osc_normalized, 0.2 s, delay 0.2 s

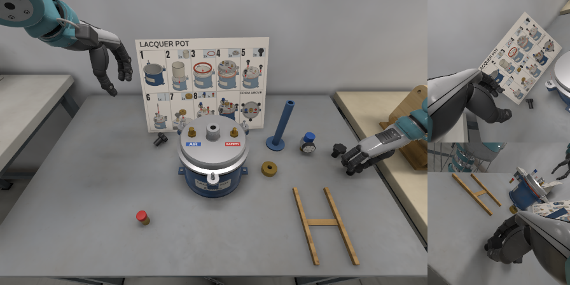R 489 -420 802, 0 -1 -100, -8 100 -1, 28, tips 15 25 124, 21 68 125, 4 68 125. L 560 211 1035, 0 0 -100, -98 18 0, 42, tips 15 -18 124, 22 -75 125, 4 -75 125. Base. Head 0 50. Camera 177 0 1281, 64 0 -77, 0 -100 0

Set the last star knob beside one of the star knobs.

[0.000, 0.000, 0.000, 0.000, 0.000, 0.000, 0.51, -0.007, -0.080, 0.022, 0.005, 0.053, 0.016, -0.001, 0.031, 0.012, 0.000, 0.000, 0.000, 0.000, 0.000, 0.000, 0.12, 0.000, 0.000, 0.000, 0.000, 0.000, 0.000, 0.000, 0.000, 0.000, 0.000, 0.000, 0.000, 0.000, 0.000]
